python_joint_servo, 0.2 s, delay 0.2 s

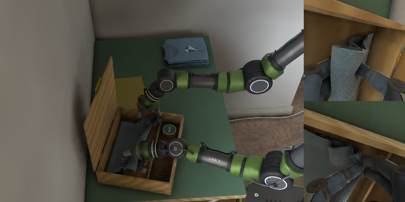R joints -11 29 66 13 -55 165, 698 -67 63, 0 6 -100, -91 -40 -3, 0, tips 0 3 140, 12 18 146, -12 20 146. L joints -11 15 73 -51 -18 -124, 738 141 62, 60 0 -80, 80 9 60, 0, tips 0 7 142, 12 -9 145, -12 -8 144. Torso joints 620. Base. Camera 469 928 1349, 14 -65 -75, -98 -19 -1
right.servo_j([-0.199, 0.512, 1.146, 0.227, -0.960, 2.882])
right.gripper.move(0.000)
right.move_thumb(0.000, 0.003, 0.140)
right.move_index(0.012, 0.018, 0.146)
right.move_middle(-0.012, 0.020, 0.146)
left.servo_j([-0.185, 0.257, 1.282, -0.888, -0.313, -2.164])
left.gripper.move(0.000)
left.move_thumb(0.000, 0.007, 0.142)
left.move_index(0.012, -0.009, 0.145)
left.move_middle(-0.012, -0.008, 0.144)
torso.move(0.620)
base.move(0.000, 0.000, 0.000)

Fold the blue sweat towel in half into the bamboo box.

right.move_thumb(0.000, 0.014, 0.134)
right.move_index(0.012, 0.001, 0.139)
right.move_middle(-0.012, 0.007, 0.140)
left.servo_j([-0.181, 0.267, 1.306, -0.608, -0.413, -2.440])
left.move_thumb(0.000, -0.008, 0.135)
left.move_index(0.012, 0.004, 0.139)
left.move_middle(-0.012, 0.003, 0.139)
